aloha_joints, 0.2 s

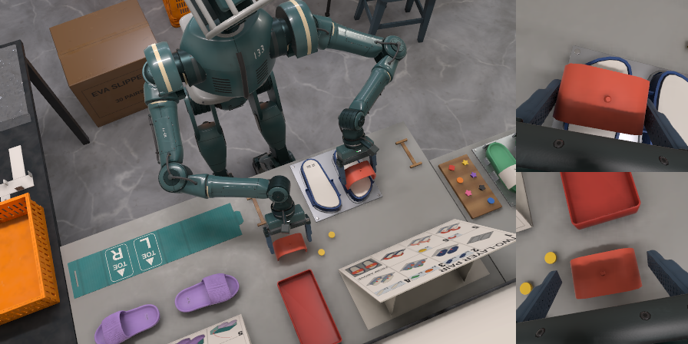R joints 69 14 -77 81 -140 82 68, 596 -33 68, 52 -3 -85, -6 -100 0, 110. L joints 46 63 -58 124 -137 75 58, 465 265 65, 52 1 -85, 2 -100 0, 98. Torso joints 342. Base. Camera 929 -213 1364, -42 12 -90, 36 93 -4
[0.796, 1.102, -1.018, 2.159, -2.387, 1.312, 1.021, 0.89, 1.208, 0.247, -1.348, 1.411, -2.452, 1.425, 1.190, 1.00, 0.342, 0.000, 0.000, 0.000]

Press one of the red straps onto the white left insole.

[0.775, 1.096, -1.027, 2.144, -2.408, 1.288, 1.024, 0.80, 1.175, 0.247, -1.365, 1.398, -2.483, 1.384, 1.205, 1.00, 0.342, 0.000, 0.000, 0.000]
